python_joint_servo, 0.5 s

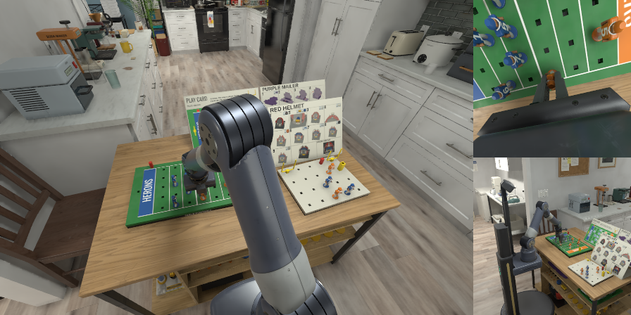R joints -20 41 92 -5 38 24, 516 149 76, 17 0 -99, 0 -100 0, 14. Torso joints 476. Base. Head -14 44. Camera 21 134 726, 70 -18 -69, -25 -97 0
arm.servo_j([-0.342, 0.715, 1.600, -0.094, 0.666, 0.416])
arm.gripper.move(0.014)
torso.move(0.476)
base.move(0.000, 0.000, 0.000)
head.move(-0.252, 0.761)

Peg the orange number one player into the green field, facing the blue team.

arm.servo_j([-0.341, 0.741, 1.605, -0.098, 0.634, 0.419])
arm.gripper.move(0.000)
